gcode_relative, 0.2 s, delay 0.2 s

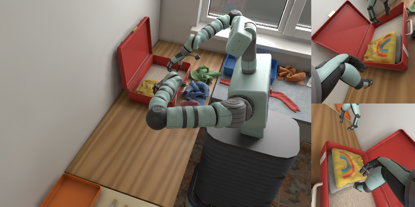R 474 -230 155, 6 1 -100, 79 61 5, 29, tips 12 18 104, 18 60 106, 3 60 105. L 481 15 152, 7 -1 -100, -79 61 -6, 30, tips 12 -18 104, 18 -60 105, 3 -61 105. Base. Camera 145 1170 1171, 22 -71 -67, -94 -33 4

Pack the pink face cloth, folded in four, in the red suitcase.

T1 G91 G1 X-21.9 Y11.9 Z-6.5 A-0.4 B1.1 C7.2 S30.1
T1 M100 (thumb) -0.1 -0.9 0.0
T2 G91 G1 X-19.1 Y0.1 Z-7.9 A0.3 B1.2 C-5.3 S30.1
